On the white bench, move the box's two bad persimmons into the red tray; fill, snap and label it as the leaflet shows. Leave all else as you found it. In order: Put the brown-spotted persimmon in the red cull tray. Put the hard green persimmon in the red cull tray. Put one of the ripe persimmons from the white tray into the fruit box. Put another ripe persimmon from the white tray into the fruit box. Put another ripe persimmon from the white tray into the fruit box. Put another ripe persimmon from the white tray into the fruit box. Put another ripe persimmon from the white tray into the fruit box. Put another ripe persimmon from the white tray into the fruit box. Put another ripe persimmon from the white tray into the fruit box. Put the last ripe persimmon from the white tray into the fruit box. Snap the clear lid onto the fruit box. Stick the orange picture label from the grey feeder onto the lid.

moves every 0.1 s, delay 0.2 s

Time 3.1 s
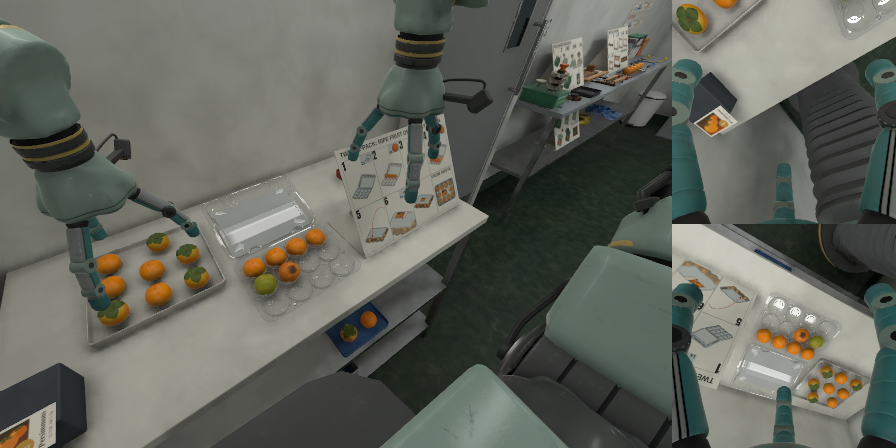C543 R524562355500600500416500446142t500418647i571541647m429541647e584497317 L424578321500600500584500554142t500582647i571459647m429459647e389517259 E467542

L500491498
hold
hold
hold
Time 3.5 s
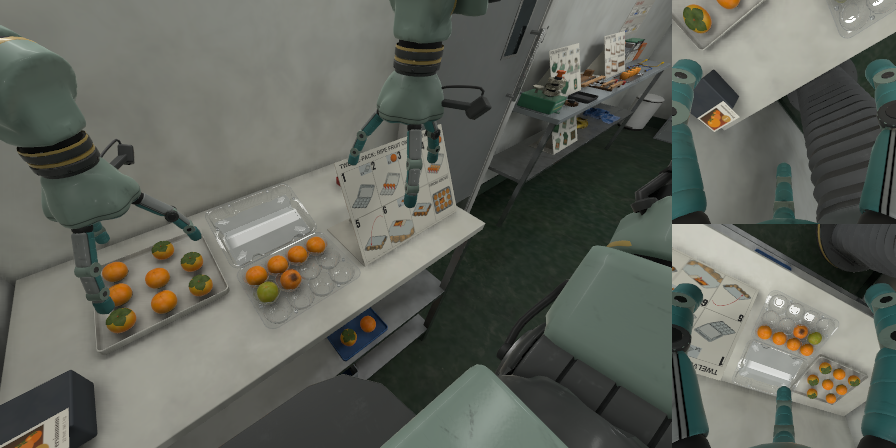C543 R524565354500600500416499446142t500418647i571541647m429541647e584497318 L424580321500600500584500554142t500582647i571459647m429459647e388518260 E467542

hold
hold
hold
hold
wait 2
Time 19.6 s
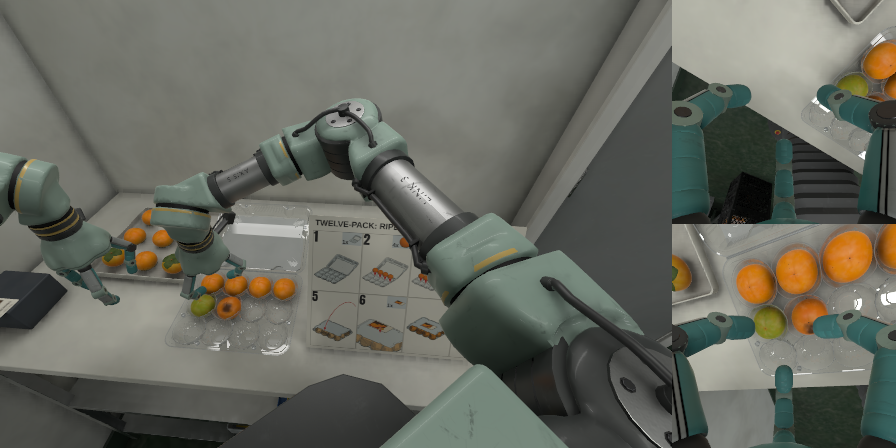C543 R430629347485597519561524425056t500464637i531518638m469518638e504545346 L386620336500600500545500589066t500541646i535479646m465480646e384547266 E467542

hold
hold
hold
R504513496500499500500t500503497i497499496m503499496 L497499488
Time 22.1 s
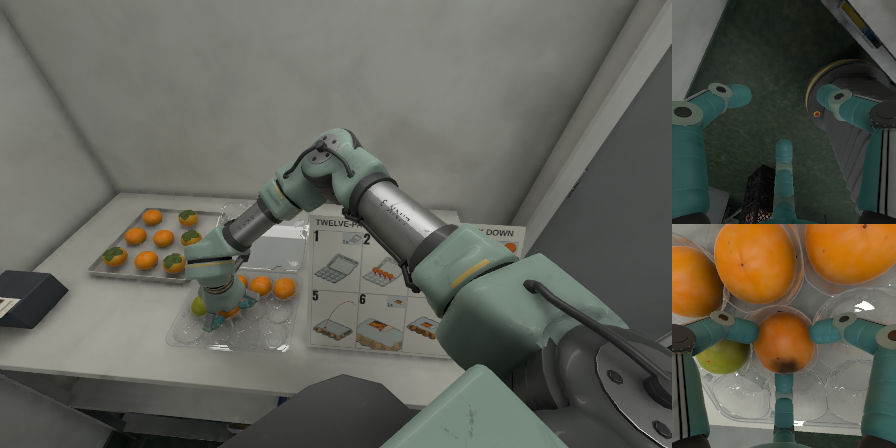C543 R433655344484597518563524426046t500469633i527515633m473515633e500559346 L352625255500600501545499589066t500541646i535479646m465480646e362550186 E467542

R502482499
R502472499 L501498499
R502458500
R503448501
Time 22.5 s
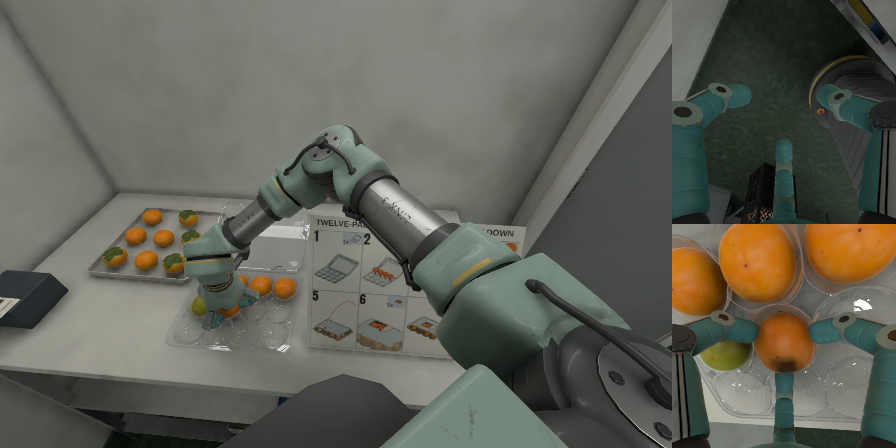C543 R434653344484597518563524426046t500468634i527515633m474516633e501557346 L350626250500600500545500589066t500541646i535479646m465480646e363551182 E467542

R508442508500498500500
R516446518500497499500
R527460531499494498500 L502498500
R536477542498493497500
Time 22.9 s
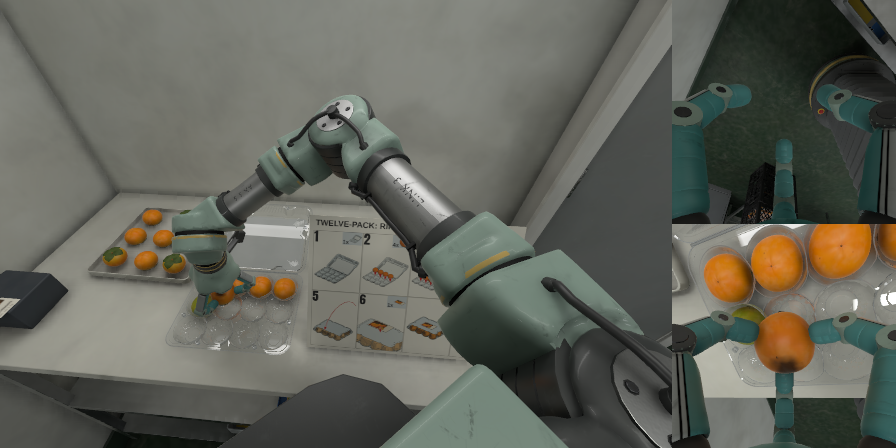C543 R434637345484597518563524426046t500468634i527515633m474516633e505545347 L350626249500600500545500589066t500541646i535479646m465480646e363551181 E467542

R541490549498492497500
R543496551499492498500
R543498551499492498500
R543499550499491498500
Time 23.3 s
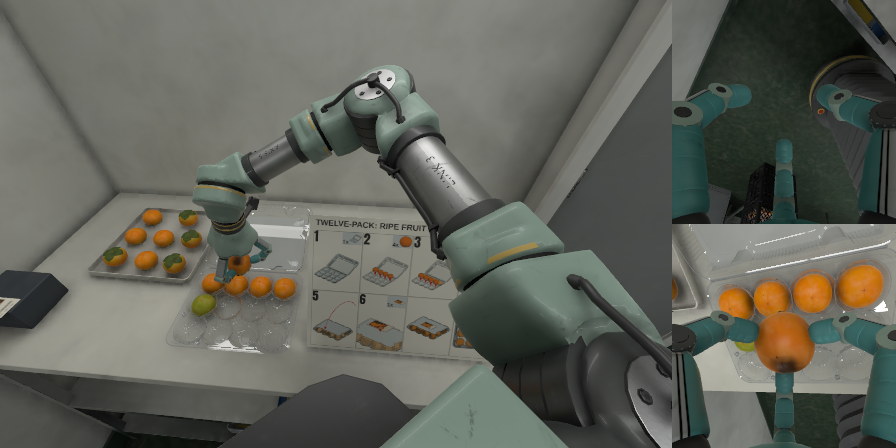C543 R445627358486598516569521431046t500468634i527515633m474516633e518539351 L350625250500600500545500589066t500541646i535479646m465480646e363551182 E467542

R544499549499491497500
R545499548499491497500
R547499546499491497500
R550499544499491497500i492497497
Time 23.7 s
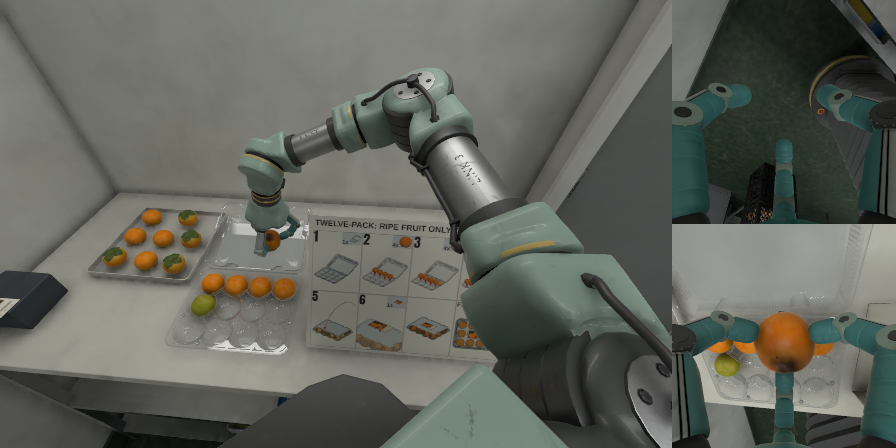C543 R459627376487598513577518439046t500468634i527515633m474516633e531541354 L349625249500600500545500589066t500541646i535479646m465480646e363551181 E467542

R554499540499490497500
R556498535499490497500
R559498529498490497500
R561498524498490497500
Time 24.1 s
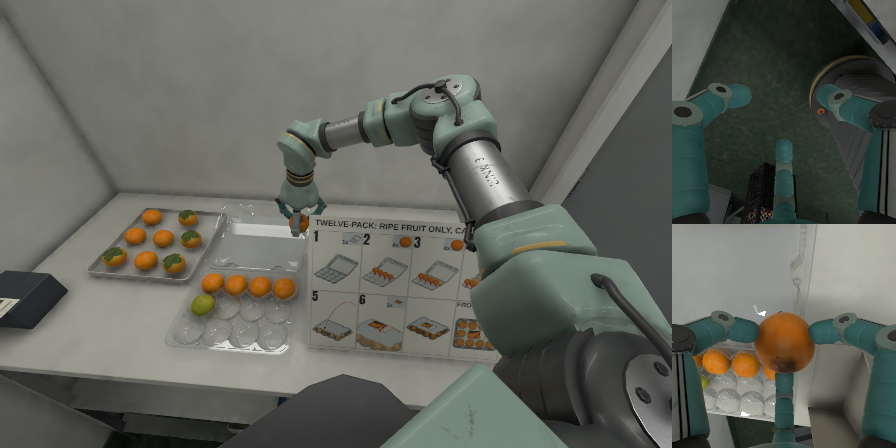C543 R476627391489599510584514447046t500469634i527516633m473516633e541543355 L349625249500600500545500589066t500541646i535479646m465480646e363551181 E467542

R563499518499490497500
R565499513499489497500
R566499506499490497500
R566499501498490497500e542507491
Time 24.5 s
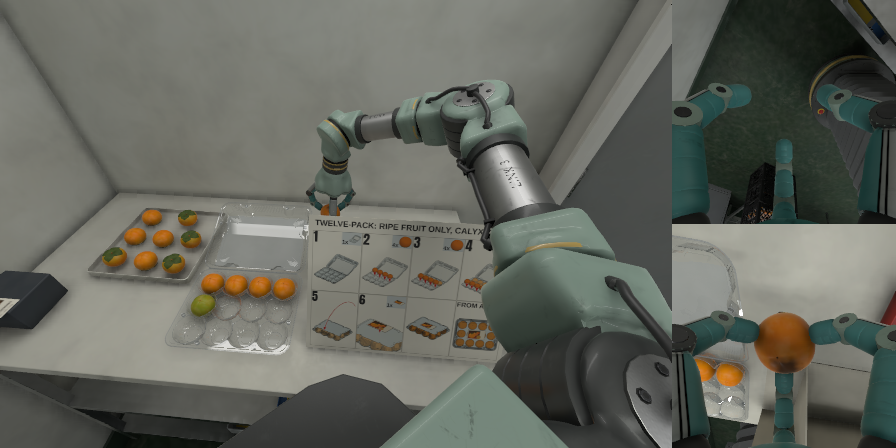C543 R497627401491599506590510458046t500469634i526516633m473516633e553544354 L349625249500600500545500589066t500541646i535479646m465480646e363551181 E467542

R566499496498490497500e544510489
R566498493498490497500
R566499491499491497500
R565498491499491497500e541509483
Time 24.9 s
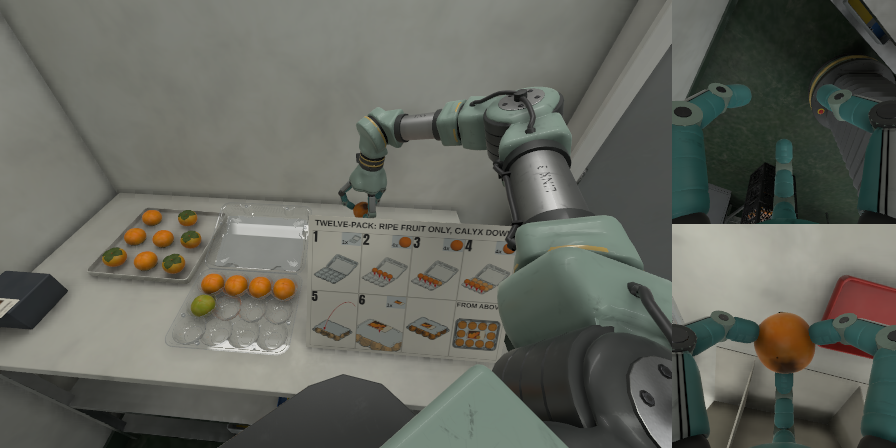C543 R519627402494600504595507469046t500469634i526516633m473516633e569546351 L349625249500600500545500589066t500541646i535479646m465480646e362551181 E467542

R565499490498491497500e538509482
R564500490498491497500
R560507491499492497500e531511482
R552514492499495498500e525513484
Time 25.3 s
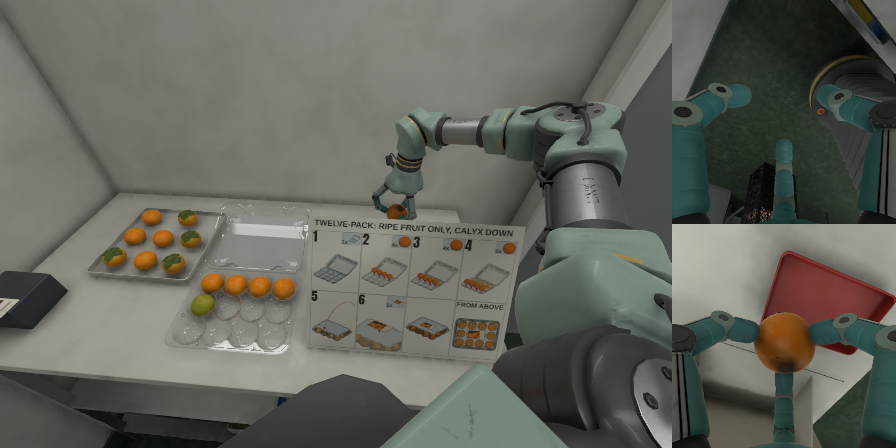C543 R542627400497600502598503480046t500469634i526516633m473516633e585548344 L349625249500600500545500589066t500541646i535479646m465480646e362551181 E467542

R540519493499497498500
R527517495
R515511497
hold
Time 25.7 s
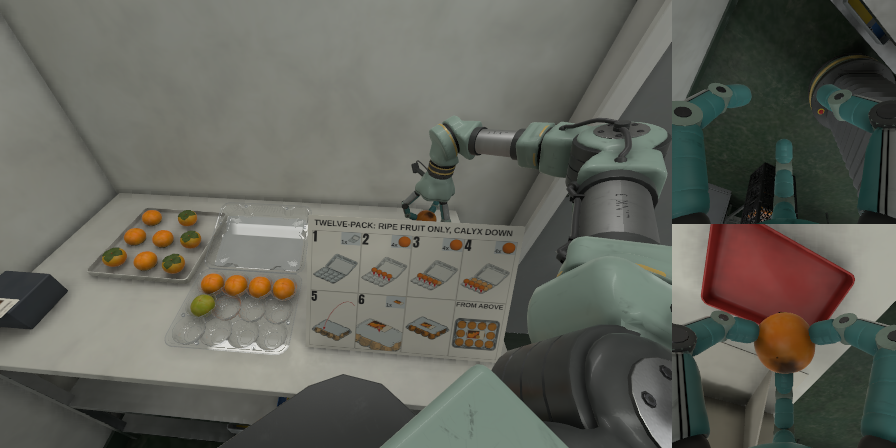C543 R561631397500600500599500487046t500469634i526516633m473516633e595552338 L349625250500600500545500589066t500541646i535479646m465480646e362551182 E467542

hold
hold
hold
hold
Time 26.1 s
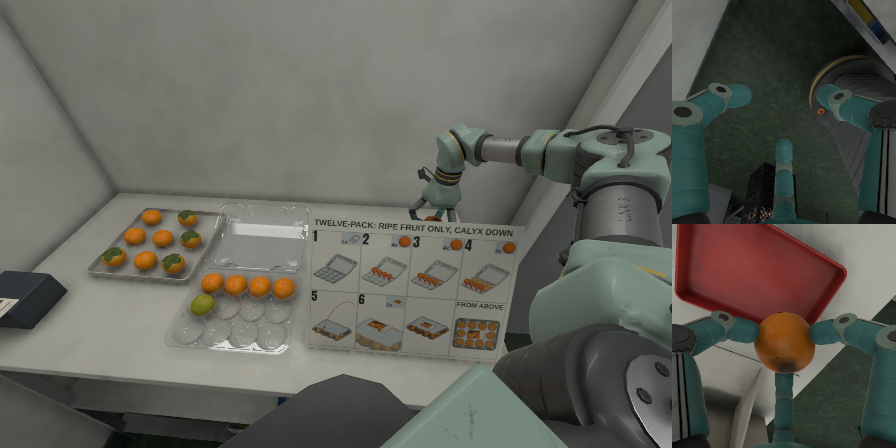C543 R565634397500600500599500488046t500469634i526516633m473516633e597554337 L349625249500600500545500589066t500541646i535479646m465480646e362551182 E467542

L501499499
R499498499
hold
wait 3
R501512503501496501500t500503499i494496497m507497497
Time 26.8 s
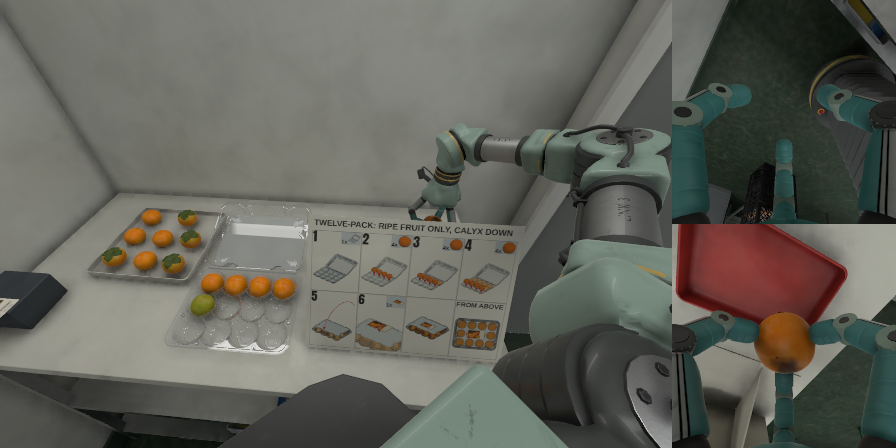C543 R565634397500600500599500488046t500469634i526516633m473516633e597554337 L349625249500600500545500589066t500541646i535479646m465480646e362551181 E467542

R502527508501493501500i495496498m506498497
R502539508500493501500t500502499i495497498
R502541506500495500500i495497498
R501534502m505498498
R501525500501499500500t500502500i496498499m503498499
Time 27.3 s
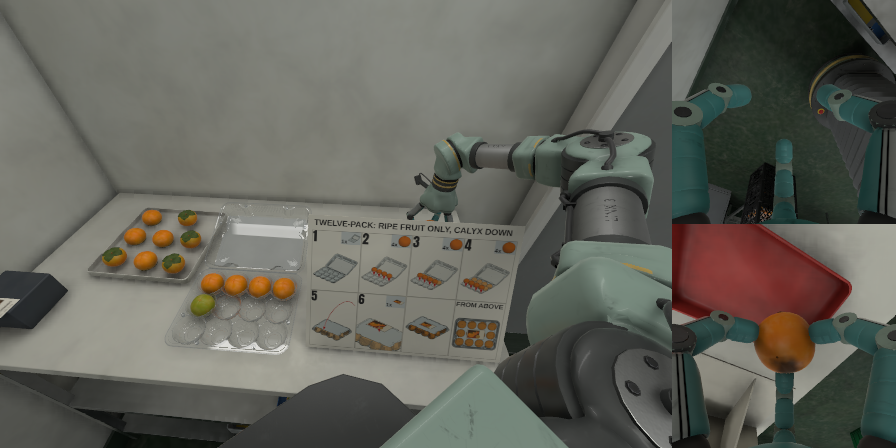C543 R565644399499600500600500495046t500468634i527516633m474516633e592558340 L349625250500600500545500589066t500541646i535479646m465480646e362551182 E467542

R500513499t500501500i499500500m501499500
Rt500499501i501500500m499500500
R500498498t500498503i502501501m498501501
R500495498t500496504i503502502m497502502
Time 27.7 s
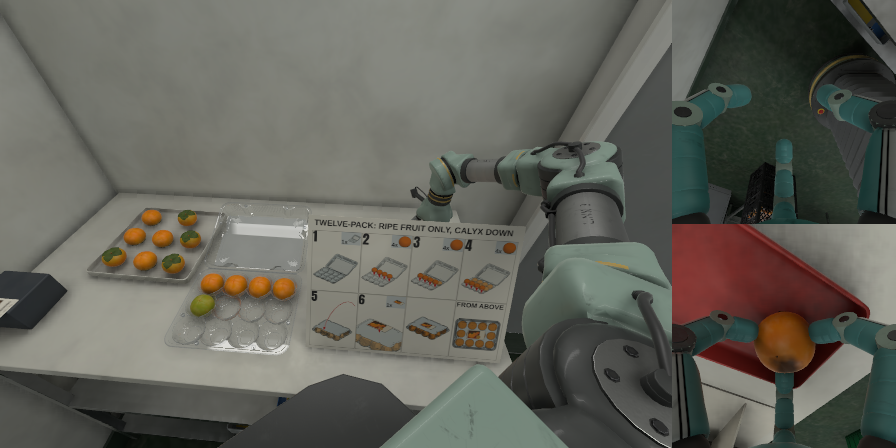C543 R565652400500600500600500496047t500468635i527516634m474516633e590561341 L349625249500600500545500589066t500541646i535479646m465480646e362551181 E467542

R500486499t500498503i503502503m497502503
R501474499t500499500
R500458499i502501502m498502502
R497447498m499501501
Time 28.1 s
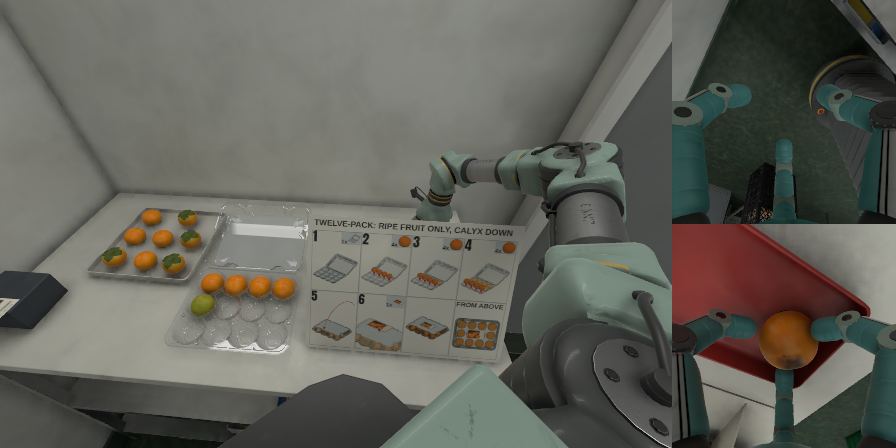C543 R565650400500600500600500496053t500465638i530517636m471517635e591559341 L349625249500600500545500589066t500541646i535479646m465480646e362551181 E467542

R486444500500502501500t500500499i500500501m499500501
R472449502500504501500t500499500
R456464504500506502500
R444479506501507502500
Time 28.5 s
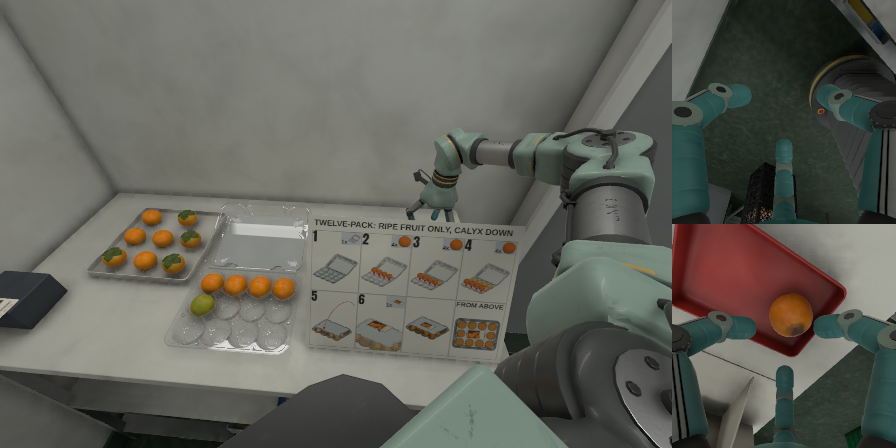C543 R564635400499600501600501496055t500465637i532518637m469519637e594554339 L349625249500600500545500589066t500541646i535479646m465480646e362551182 E467542

R436491507501508502500
R434497507501509502500e457496523
R434498506501509503500e455497522
R435498506501509503500e453498520
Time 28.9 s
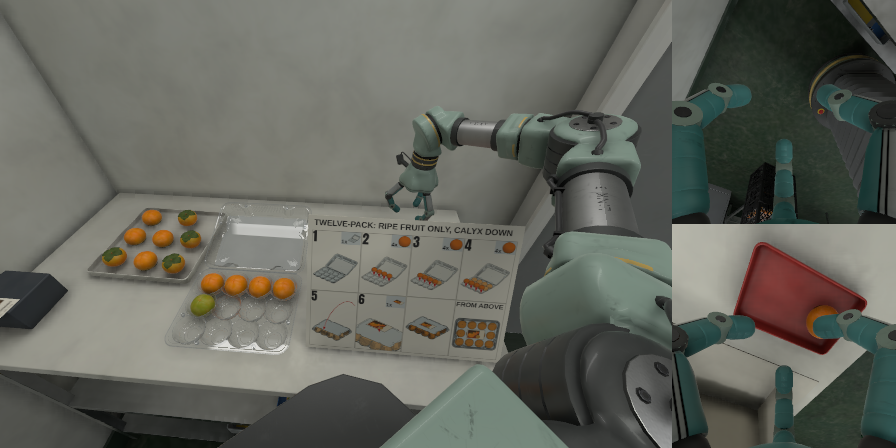C543 R543626402497600502599503486056t500464637i531518637m469518637e583550346 L349625250500600500545500589066t500541646i535479646m465480646e362551182 E467542

R435498505502509503500
R435499504502509503500
R434498502502509503500
R434498499501509503500
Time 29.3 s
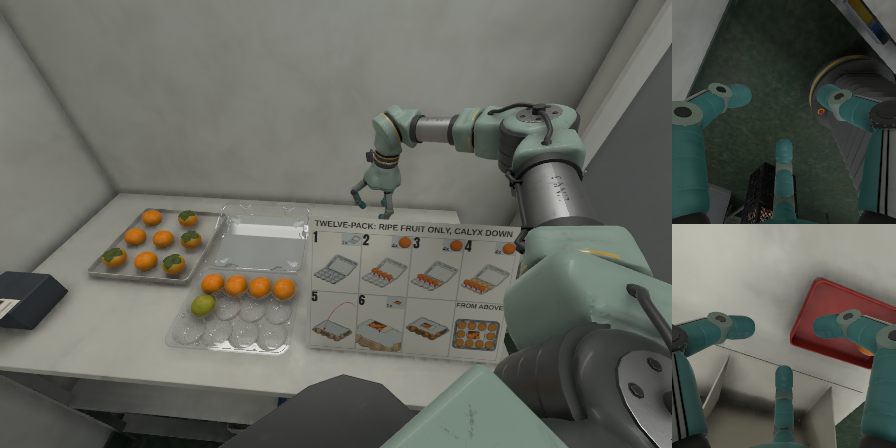C543 R520626405494600504597506476056t500464637i531518637m469518637e567550352 L349626249500600500545500589066t500541646i535479646m465480646e362551181 E467542

R435498495501510503500
R436498491502510503500
R437499485502510503500
R437498481502510503500
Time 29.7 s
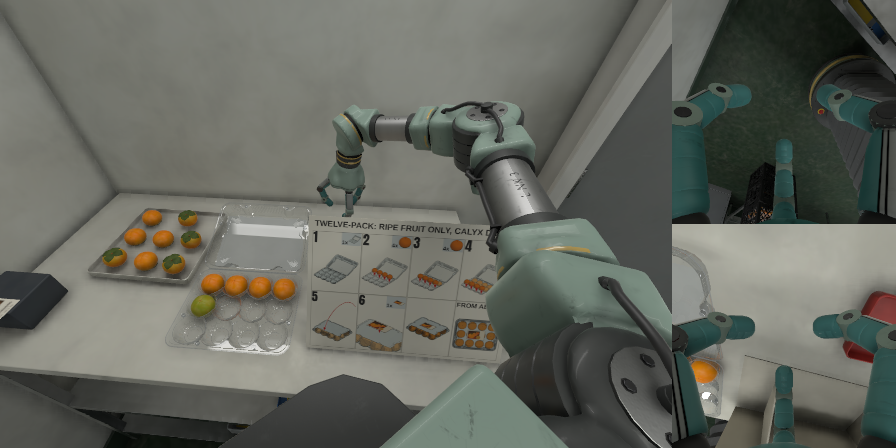C543 R500626405492600505594509466056t500464637i531518637m469518637e555551354 L349626249500600500545500589066t500541646i535479646m465480646e363551181 E467542

R439498476502510503500
R441498472502510503500
R444499467501510503500
R446499463501510504500
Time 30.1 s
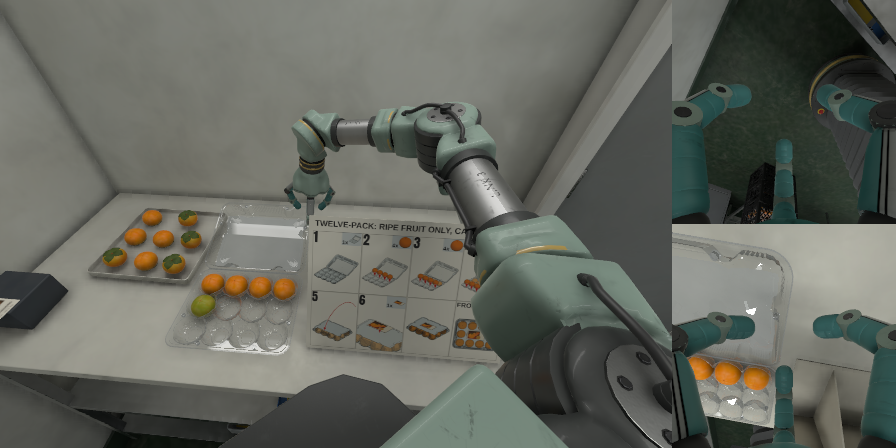C543 R477626399490599509588513455056t500464637i531518637m469518637e541552355 L349626249500600500545500589066t500541646i535479646m465480646e363551181 E467542

R449499459501510504500
R451499456502510503500
R454498453501510503500
R455498451501510503500
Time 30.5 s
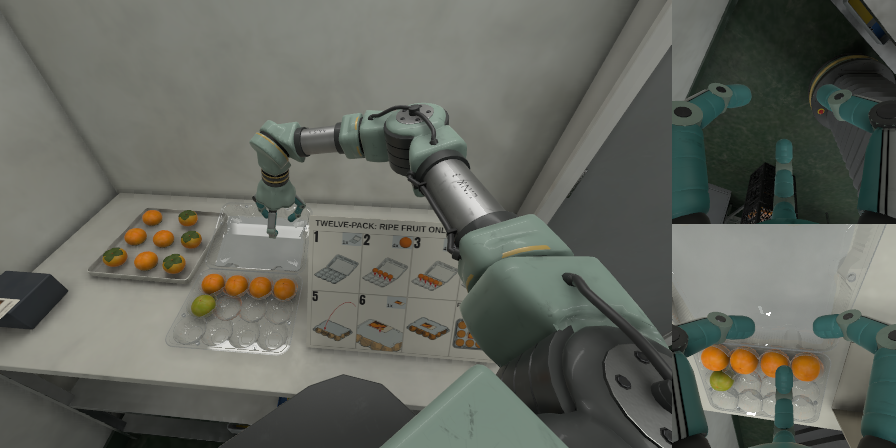C543 R455626385487598512581518443056t500464637i531518637m469518637e527552354 L350626249500600500545500589066t500541646i535479646m465480646e363551181 E467542

R456498451501510503500
R456499451501510503500
R456499451501510503500
R457501451501509503500
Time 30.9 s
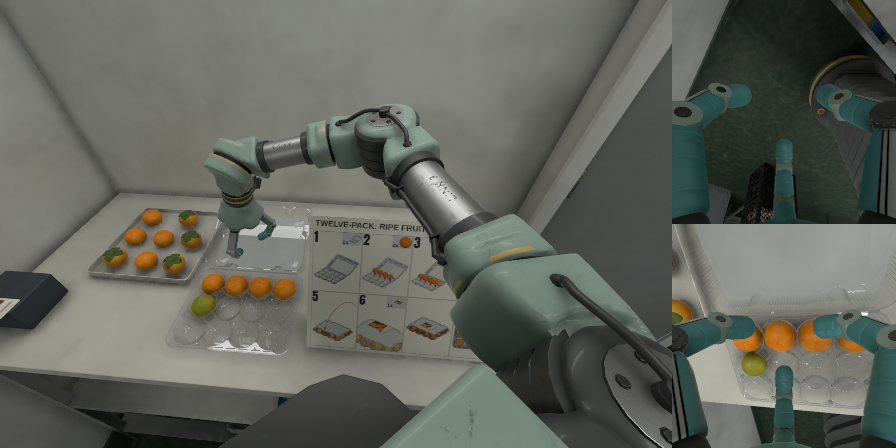C543 R441626371486598515574520435056t500464637i531518637m469518637e518552352 L350626249500600500545500589066t500541646i535479646m465480646e363551181 E467542

R460507454501508503500
R465514460501506502500
R474518470
R482518479
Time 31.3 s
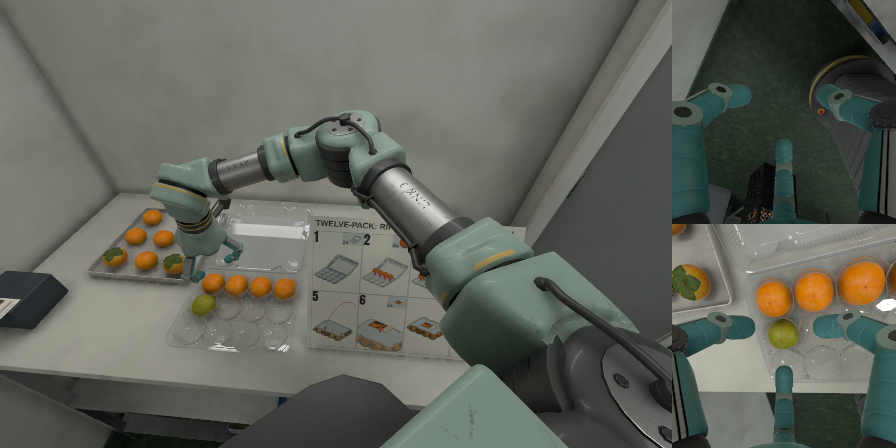C543 R425627354484597518565524428056t500464637i531518637m469518637e503553347 L350626249500600500545500589066t500541646i535479646m465480646e363551182 E467542

R491511489
hold
L502498500
hold
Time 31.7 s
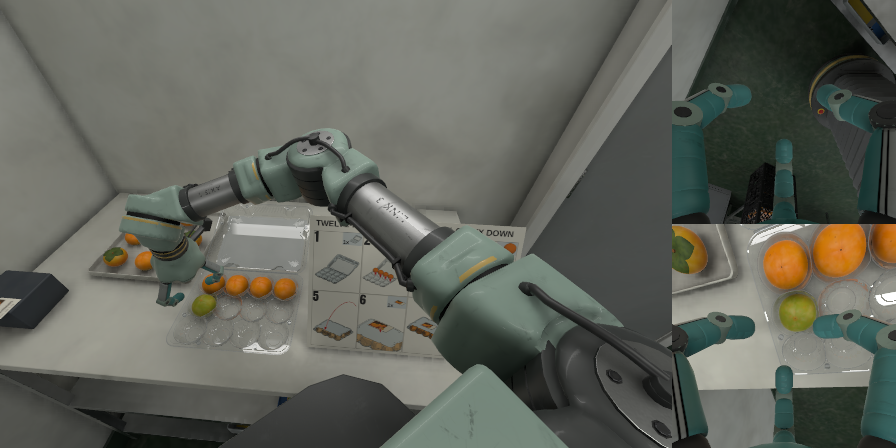C543 R417633346484597519563524426056t500464637i531518637m469518637e495557343 L350626250500600500545500589066t500541646i535479646m465480646e363551182 E467542

R502499499
hold
hold
R503499500
hold
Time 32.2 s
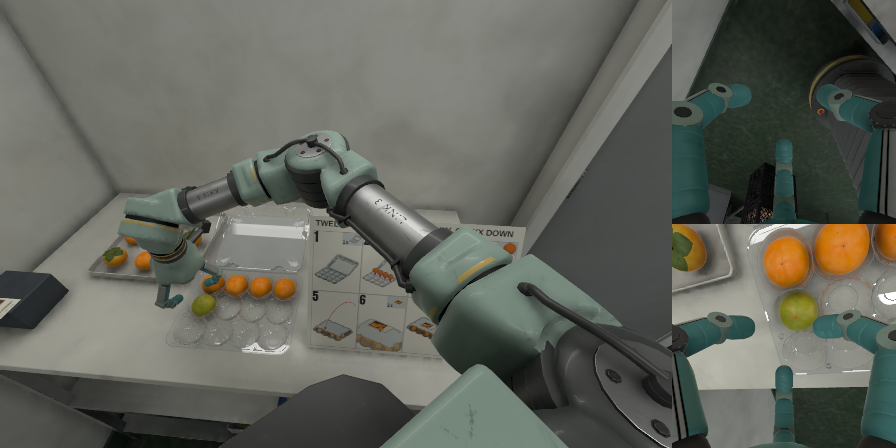C543 R417634345484597519563524426056t500464637i531518637m469518637e494558343 L350626250500600500545500589066t500541646i535479646m465480646e363551182 E467542

R504499500
hold
hold
hold
R501511500t500502498i497499496m502498497
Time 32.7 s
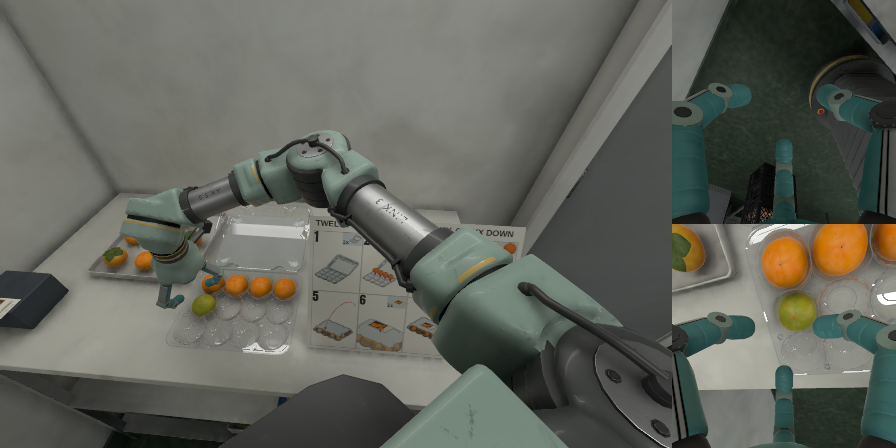C543 R417634346484597519563524426056t500464637i531518637m469518637e495558343 L350626250500600500545500589066t500541646i535479646m465480646e363551182 E467542

R501525500t500503499i498499500m502499500
R502539500t500504498i495497498m505497498
R502543501t500501499i500499500m501500500
R502538500t500501500i497498498m503498498
